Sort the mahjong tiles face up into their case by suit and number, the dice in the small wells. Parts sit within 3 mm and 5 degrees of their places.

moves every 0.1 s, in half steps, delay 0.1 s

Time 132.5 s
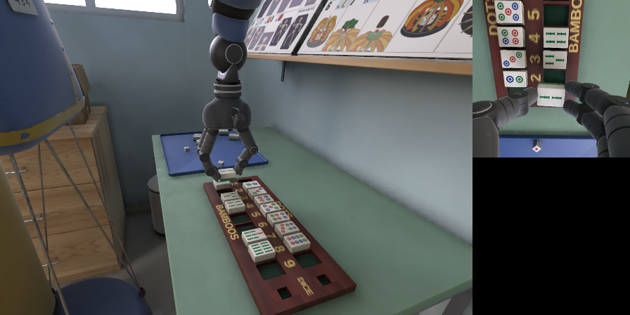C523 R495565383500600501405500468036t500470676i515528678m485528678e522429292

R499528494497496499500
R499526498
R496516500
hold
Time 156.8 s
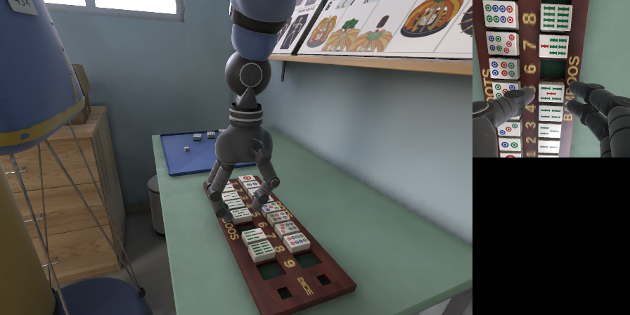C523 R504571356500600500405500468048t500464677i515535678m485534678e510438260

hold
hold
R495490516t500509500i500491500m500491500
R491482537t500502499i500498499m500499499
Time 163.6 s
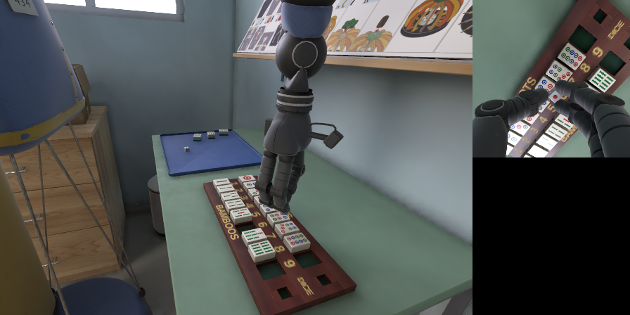C523 R525564350500600500439500420008t500484677i515514679m485515678e505431255

R538498407499482498500e446540422
R535498413497482499500e451540431
R530504425497486499500e462528450
R522510445497488499500e473514467
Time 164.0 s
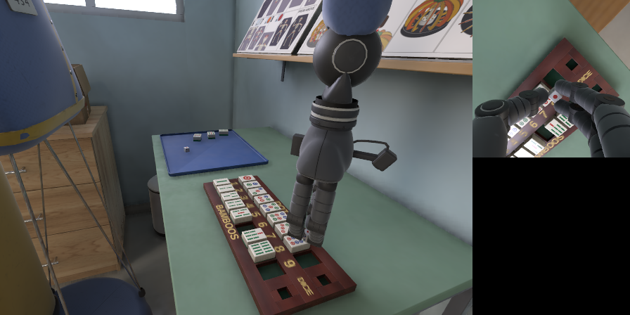C523 R534564329499600501451501413008t500484677i515514679m485515678e493436238

R515518465499492498500
R507526480499496498500
R502528492
R499526498
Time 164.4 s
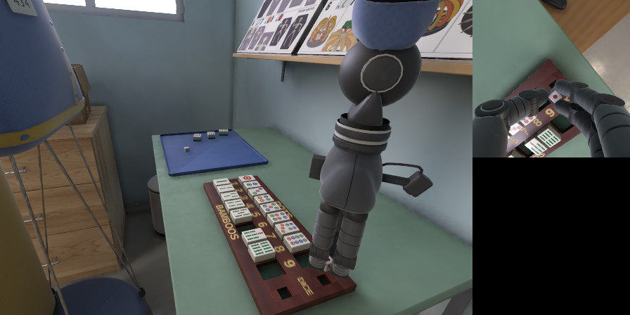C523 R537568320500600501457500410008t500484677i515514679m485515678e489439233

R496514502
R496502502
hold
hold
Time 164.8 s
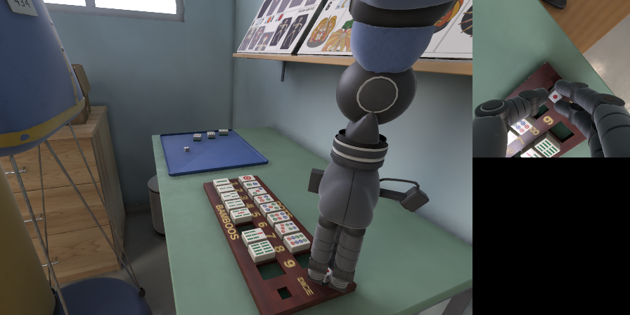C523 R537572320500600500457500410008t500484677i515514679m485515678e490441234

hold
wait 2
R497496504
hold
hold
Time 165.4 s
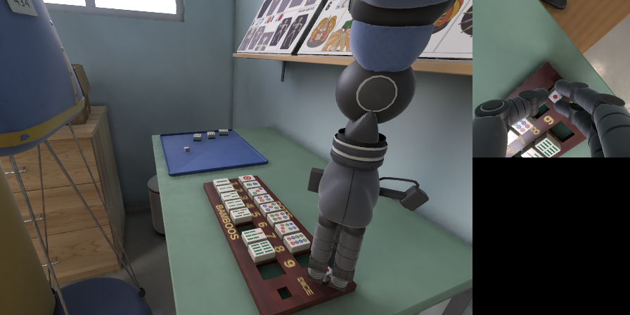C523 R538572320500600500457500410008t500484677i515514679m485515678e490441234

hold
R498502501
R498506501e502518499
R496506502e501526497
R496504502500502500500e496524493
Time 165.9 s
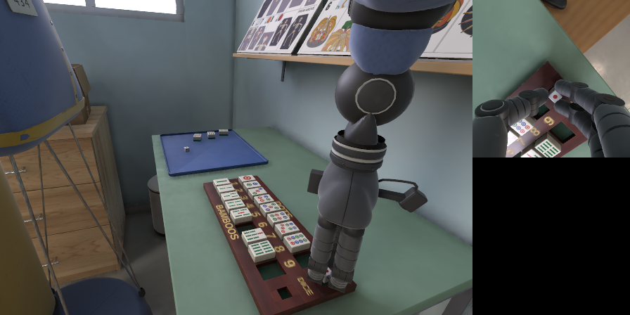C523 R538573320500600500457500410008t500484677i515514679m485515678e490442234

R498502501
R498500501
hold
R496500502
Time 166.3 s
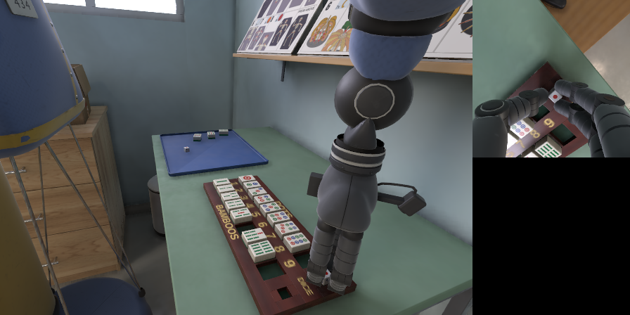C523 R538574320500600500456500410008t500484677i515514679m485515678e490445233

hold
hold
Rt500502499i500498499m500499499
Rt500501500i500500501m500500501
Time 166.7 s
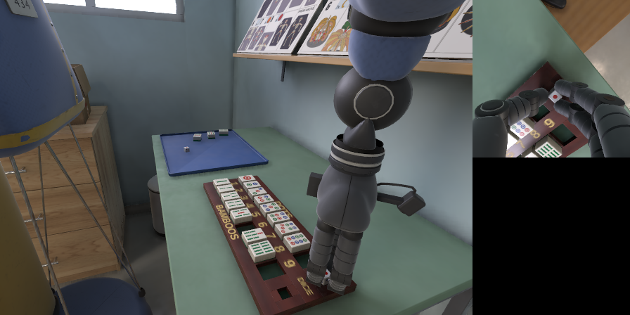C523 R538574320500600500456500410008t500484677i515514678m485515678e490445233

Rt500499500i500502500m500502500
Rt500497500i500503500m500503500
R498498501t500496500i500505500m500504500
Rt500493500i500508500m500506500
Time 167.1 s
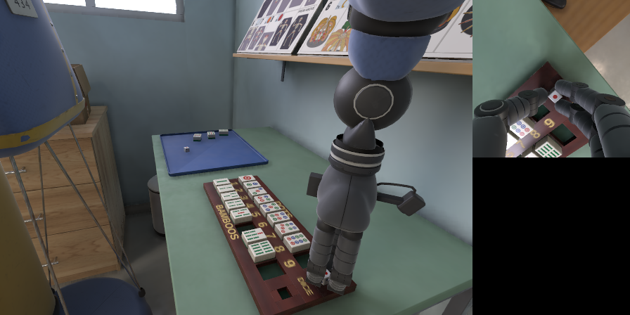C523 R537574320500600500456500410011t500483676i515515678m485517678e490445233

Rt500493500i500508500m500504500
Rt500494500i500507500m500502500
Rt500497500i500505500
Rt500501500
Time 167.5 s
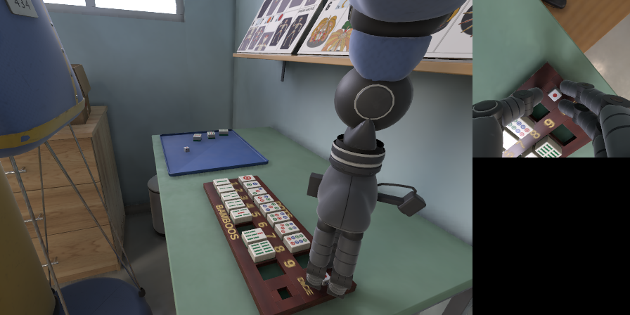C523 R538574320500600500456500410024t500475676i515523678m485522678e490445233

R496490502i500499500m500499500
R496476502t500504499i500496499m500498499
R493466508
R487464518499498498500t500500501i500498500m500501500
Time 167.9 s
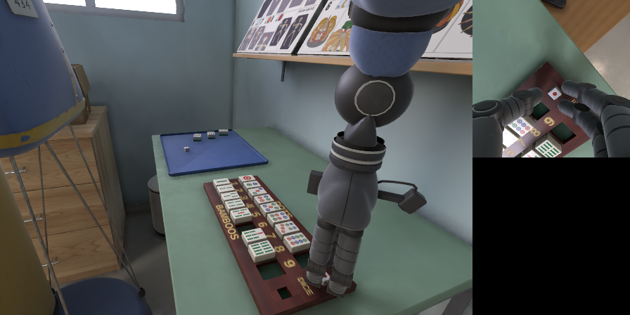C523 R537572320500600500456500410023t500477676i515523678m485521678e490445233

R478468539t500499501m500501501
R466476559500496500500
R453484578499494503500e538488541
R444490590498494501500e547486554
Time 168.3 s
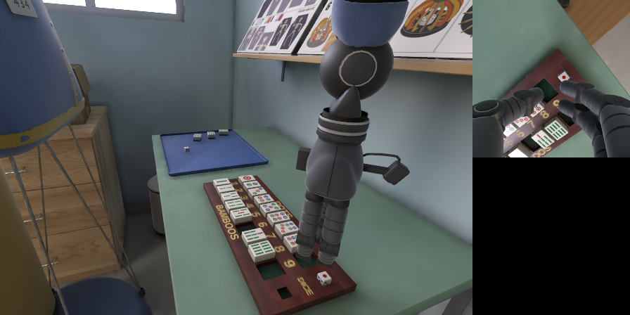C523 R533566328501600500458501409022t500477677i515521678m485521678e492442236

R442494598500494500500e551486564
R440496599500492500500
R439496597501492502500
R440498599501494502500
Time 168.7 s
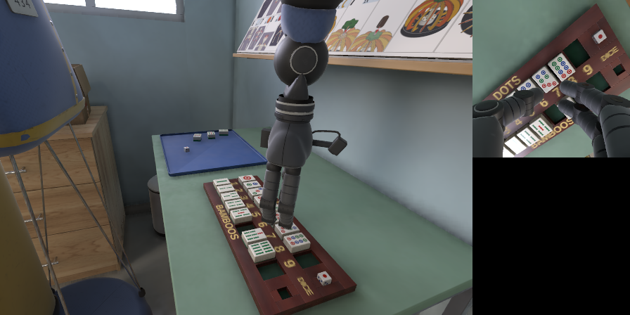C523 R520565350501600499463500407022t500477677i515521678m485521678e507438255

R440498599503494501500e550498589
R440496599502492499500e549494590
R440496599501494502500e547498595
R440498599501494502500e544502601
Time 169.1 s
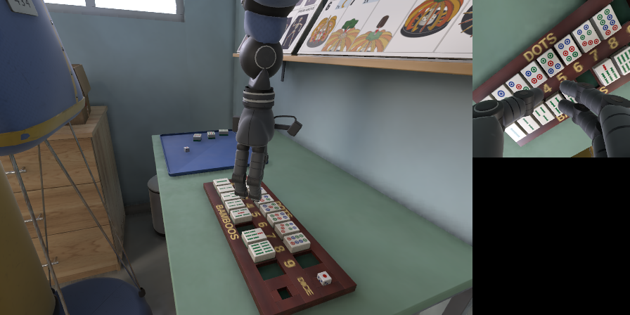C523 R508565371501600500468500405022t500477677i515521678m485521678e518437276

R442498598500494500500e541502605
R439498597502492499500e535504606
R440498599503492501500e529504612
R437498598501494502500
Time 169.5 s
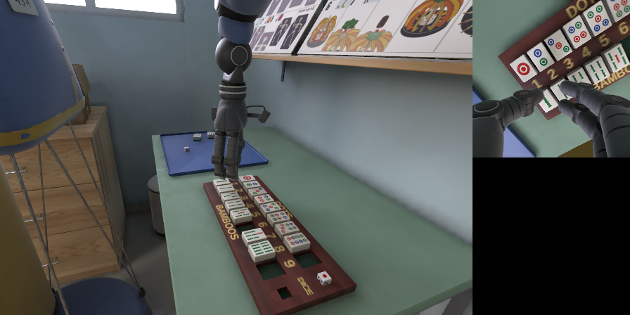C523 R497565389501600500471500404022t500477677i515521678m485521678e525437295

R440496599500494500500
R440498599500494500500
R440498599501492502500e507506617
R439498597503492501500e500504616
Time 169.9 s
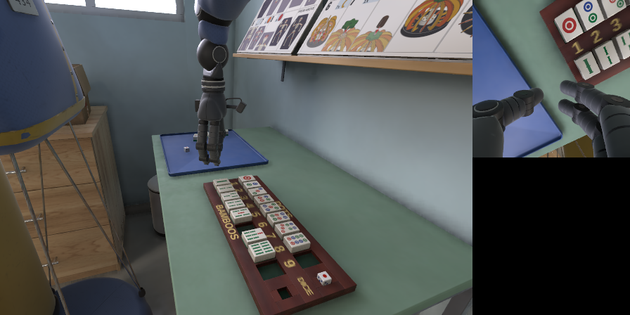C523 R483565413500600499477499403022t500477677i515521678m485521678e530438330

R441498596502494499500
R440498599500494500500
R440498599501494502500
R440498599503492501500
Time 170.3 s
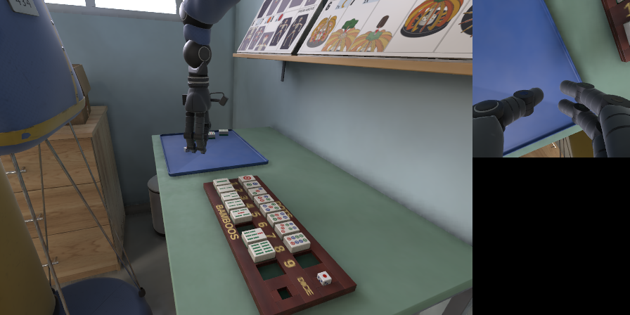C523 R472565431500600499481499402022t500477677i515521678m485521678e529438351

R444504590502494499500e477510604
R451516577500496500500e475516593
R461522562500496500500
R473522542502496499500
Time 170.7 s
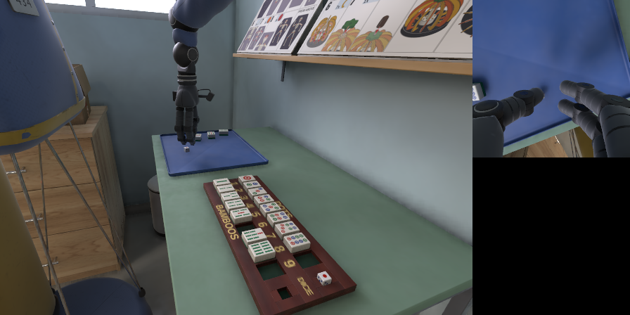C523 R460568451500600499486499401022t500477677i515521678m485521678e523442378

R485514522
R495504507
hold
R498498501
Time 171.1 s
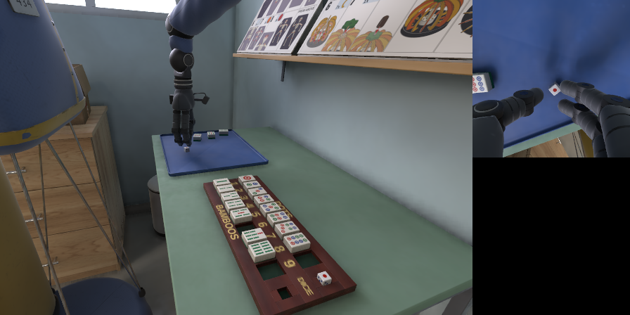C523 R457570456500600500487500401022t500477677i515521678m485521678e522444381

hold
hold
hold
R498500501
hold
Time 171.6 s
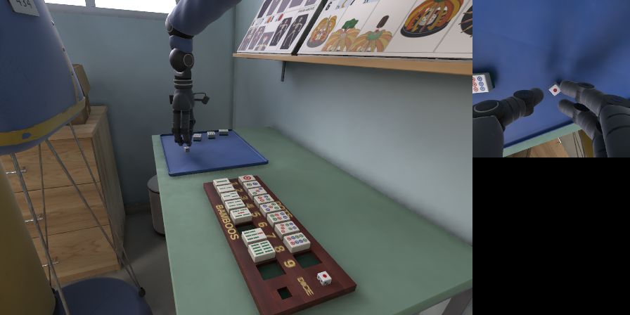C523 R457570456500600500487500401022t500477677i515521678m485521678e522444381

hold
hold
R497518499500502500500t500506500i500496500m500494500
R497534499500504500500
R498530501i500496500m500494500
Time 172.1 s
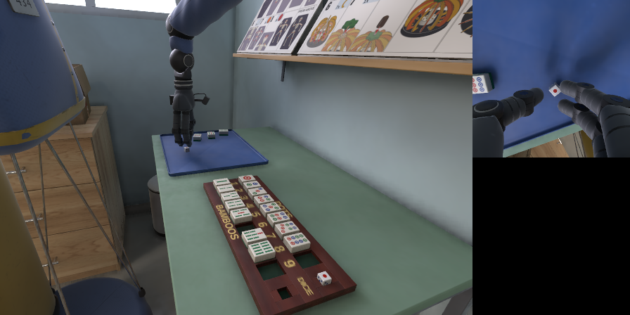C523 R457572455500600500486500401020t500478677i515521678m485521678e522445381

R499514503t500506500i500496500m500494500
Rt500505500i500496500m500494500
Rt500501500i500495501m500499500
Rt500503498i500498499m500498498
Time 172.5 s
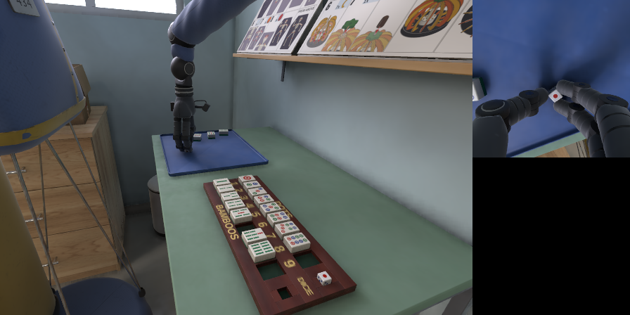C523 R457576456500600500485500401008t500485677i515517678m485514679e522449381

R498498501t500504498m500497498
R498488501t500504498
R497476499m500498499
R500466496
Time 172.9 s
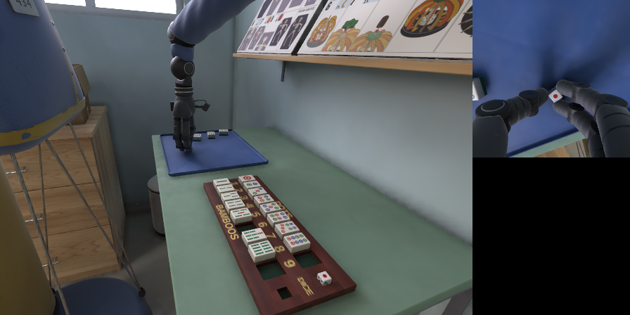C523 R457576455500600500485500401008t500485677i515516678m485514678e522448381

R504458486500502500500
R512460471
R521468450500502500500
R531478431500504500500e521476418
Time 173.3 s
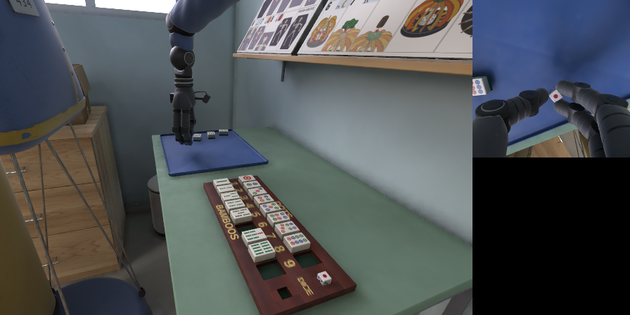C523 R459567451500600500484501401008t500485676i515517678m485514678e524441372

R537486416498506501500
R539488408498506501500
R541488405498506501500
R542492402500506500500
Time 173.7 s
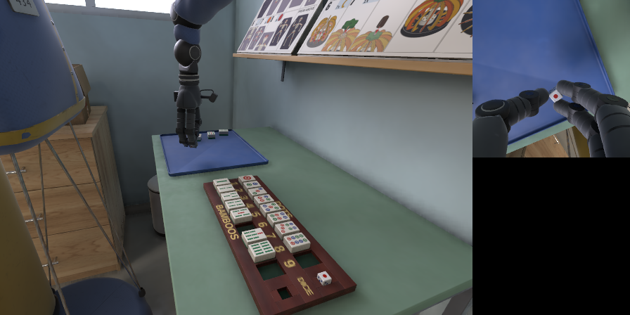C523 R466565435500600501481501402008t500485676i515517678m485514678e528439357

R544496401500506500500e508492373
R542498402497506499500i500497499m500497499
R542498402497506499500
R542498402498506501500
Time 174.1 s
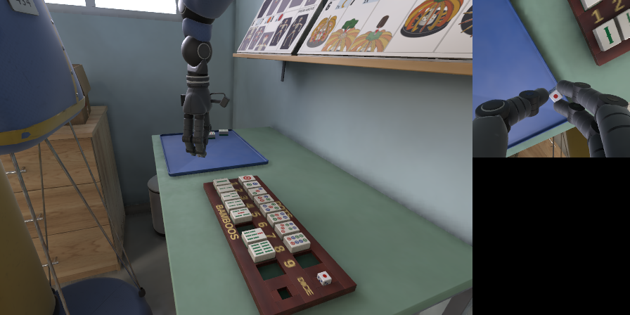C523 R476564414500600501476501403008t500485676i515517678m485514678e530437330

R544498401498506501500e483500364
R544498401497506499500e477498369
R542498402499506498500e469500367
R542498402499506498500e462502368
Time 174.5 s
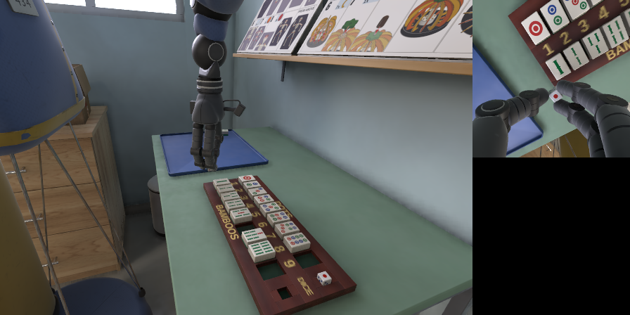C523 R487564390500600501472500404008t500485676i515517678m485514678e525437295

R542498402497506499500e458506368
R542498402498506501500e449508373
R542498402500506500500e440508373
R542496402499506498500
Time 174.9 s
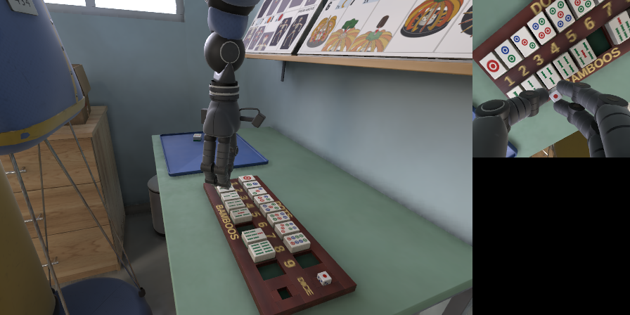C523 R496564368499600501467500405008t500485676i515517678m485514678e514438267

R542496402497506499500
R543496404497506499500
R542498402499506498500e426512401
R542498402499506498500e424512407
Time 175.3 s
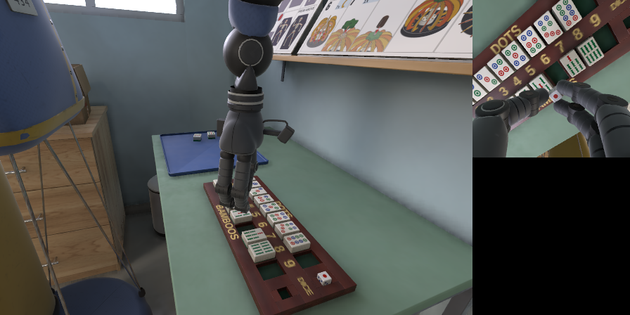C523 R505564350499600500464500407008t500485676i515517678m485514678e503440249

R542496402499506498500e425516416
R542498406497506499500e429518420
R538500411497506499500e435520435
R531506426e447518449
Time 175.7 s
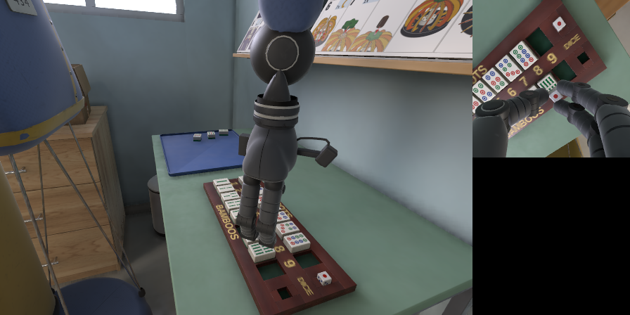C523 R515564326500600501459500409008t500485676i515517678m485514678e484443227

R524512444499504498500e460518465
R517520464
R507528480
R502530492
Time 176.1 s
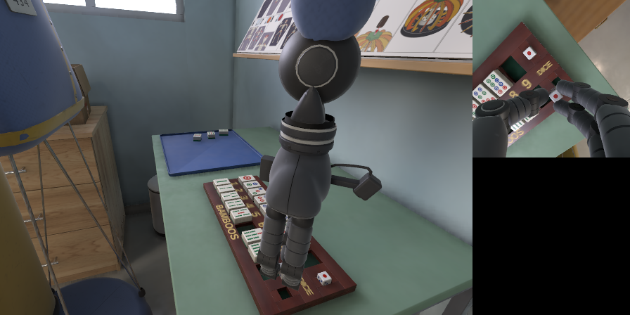C523 R520568315500600501457501410008t500485676i515517678m485514678e479447222

R499526498
R498514501
hold
hold
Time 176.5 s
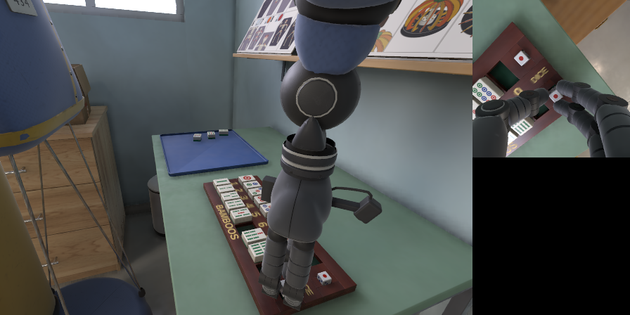C523 R521573314500600500457500410008t500485676i515517678m485514678e479448223

hold
hold
R499496503
hold
R497496504
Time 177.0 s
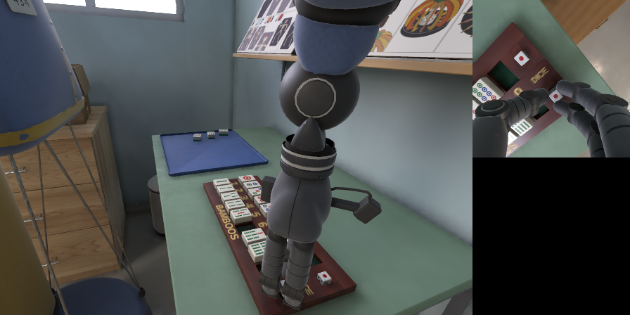C523 R521573314500600500457500410008t500485676i515517678m485514678e479448223

hold
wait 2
R498498501
R498500501
R498502501
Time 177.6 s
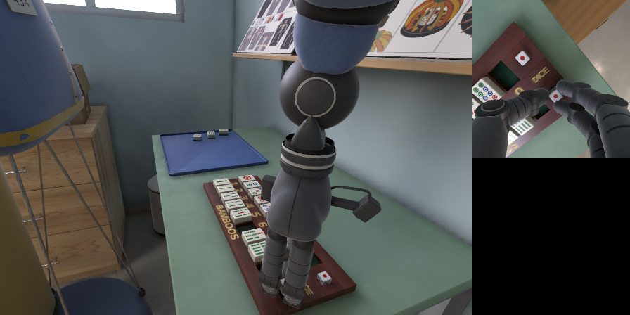C523 R521573314500600500457500410008t500485676i515517678m485514678e479448223

R498502501
R498502501
R496502502
hold
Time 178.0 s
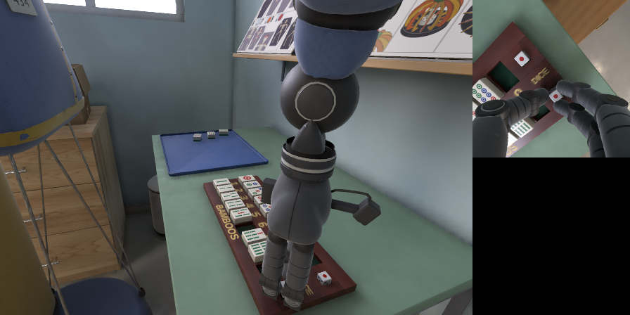C523 R521574314500600500457500410008t500485676i515517678m485514678e480449223

hold
hold
Rt500501500i500498500m500499500
Rt500501500i500499500m500499500
Rt500498500i500502500m500502500
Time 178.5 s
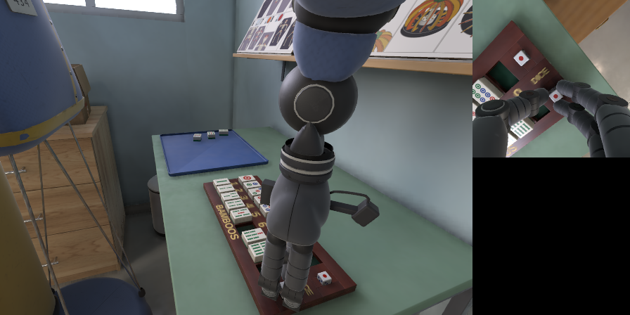C523 R520574314500600500457500410008t500485677i515517678m485515678e480449223

Rt500497500i500503500m500503500
Rt500496500i500504500m500504500
Rt500491500i500508500m500508500
Rt500484500i500515500m500516500
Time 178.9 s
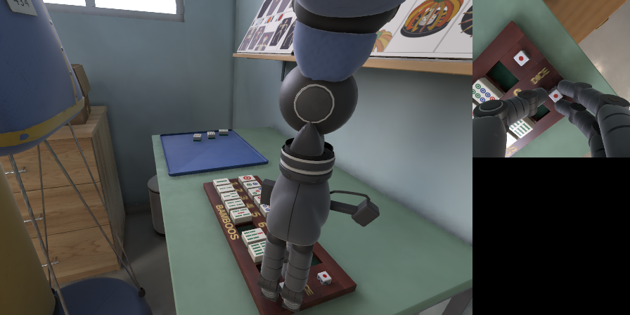C523 R521574314500600500457500410014t500482677i515519678m485517678e480449223

Rt500483500i500516500m500517500
Ri500511500
hold
hold
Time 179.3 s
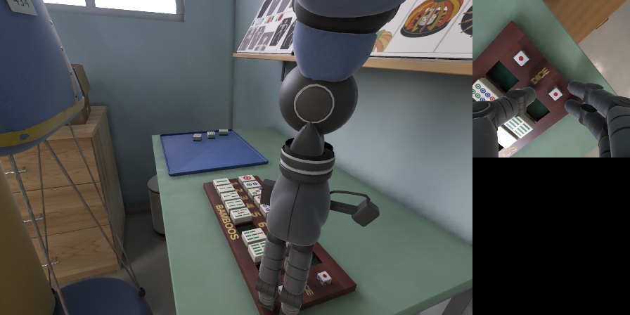C523 R520574314500600500457500410047t500465677i515535678m485533678e480449223

Rt500499500
R498488501
R498476501
R496468509
R492466523500498500500
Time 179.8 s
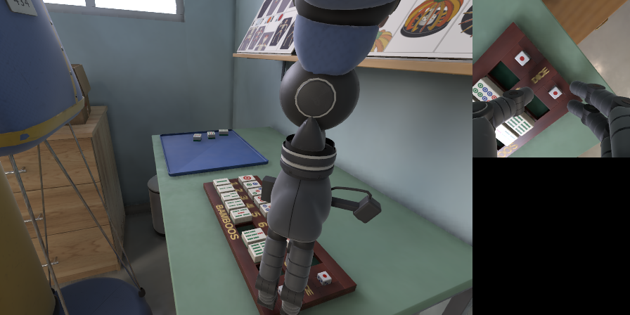C523 R521571314501600500457500410051t500463677i515536678m485536678e479448223

R484470543498496501500e525480521
R476476565498496501500e543478538
R471482584500494500500e554480553
R465490599500492500500e565484569
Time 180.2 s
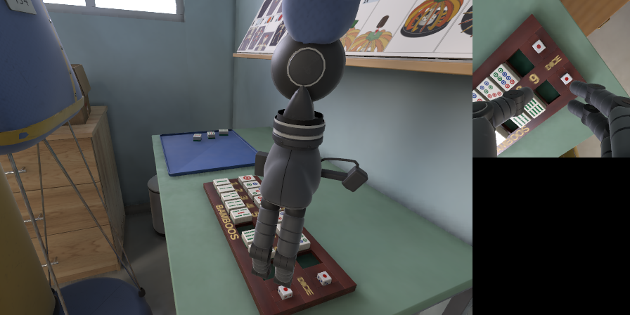C523 R518566323500600500459500409051t500463677i515536678m485536678e485444228

R462492605500492500500e571486580
R460494611501492502500e573488588
R462496610501492502500e571490593
R461498608501492502500e567494598
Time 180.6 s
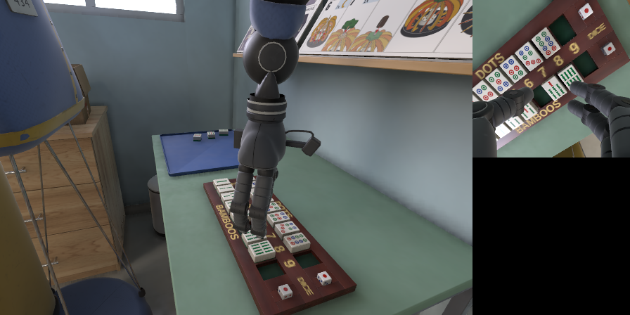C523 R511565344500600499464500407051t500463677i515536678m485536678e500440246

R461498608502492499500e561496596
R461498608502490499500e557498601
R461498608501490502500e554498607
R461498608501492502500e549500610
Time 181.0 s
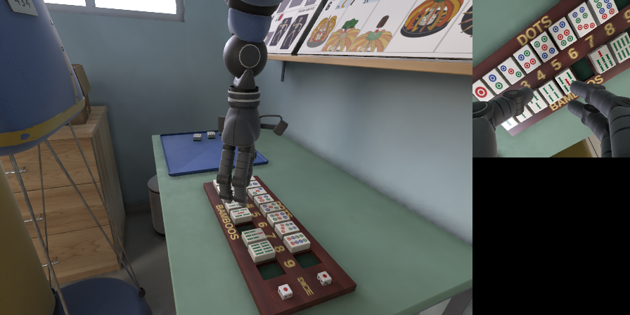C523 R502565370500600500472500404051t500463677i515536678m485536678e518437277

R463496607502492499500e542502614
R461496608502492499500e536502612
R461498608501492502500e530504614
R461498608501492502500e524506615
